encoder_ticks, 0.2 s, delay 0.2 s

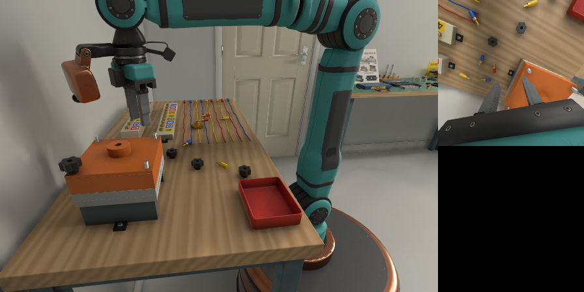R joints -27 -6 97 0 89 -24, 535 242 163, 0 -1 -100, -78 62 -1, 46. Camera 273 731 349, 14 -88 -45, -99 -15 -1
1739,1978,3157,2043,3055,1773,46

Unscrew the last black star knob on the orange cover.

1645,2077,3025,2045,3089,1638,46
